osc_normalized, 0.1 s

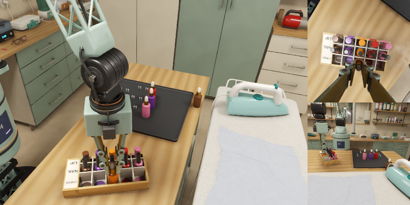R 697 -94 102, 0 0 -100, 89 45 0, 20. Camera 956 -569 729, -22 78 -58, 95 30 4

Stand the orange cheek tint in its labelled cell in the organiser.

[0.000, 0.000, 0.000, 0.000, 0.000, 0.000, 0.60]
